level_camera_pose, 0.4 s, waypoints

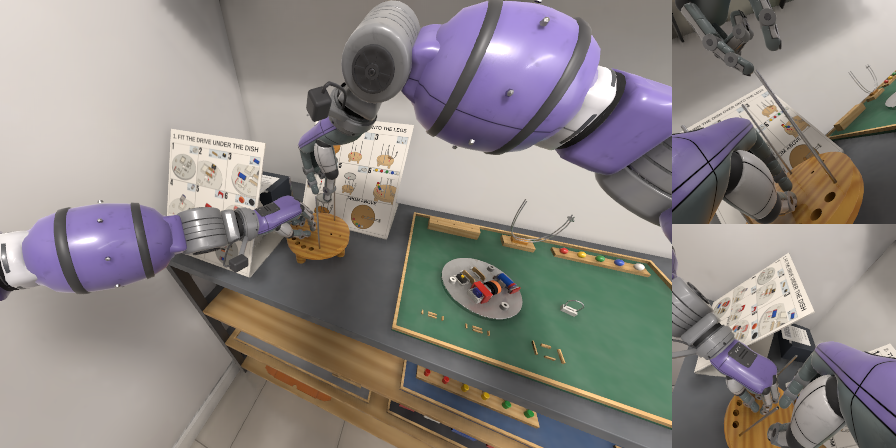R -27 208 351, 2 100 -3, -63 4 78, 10, tips 15 31 124, 14 67 127, 7 44 74, -10 40 66. L -64 345 403, 45 81 38, -63 58 -52, 0, tips 15 -39 123, 16 -56 125, 6 -43 74, -10 -40 66. Base. Head 0 39. Camera 426, 0 63 78, 100 0 0
R493552338502600497437504578010t500500500i500500500m500500500r500500500 L484586351545581538437558448000t500500500i500500500m500500500r500500500 B500500500 E500500

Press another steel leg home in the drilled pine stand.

R482549352502600497437504578008i501497498 L484589351544582537438557446016t500521504
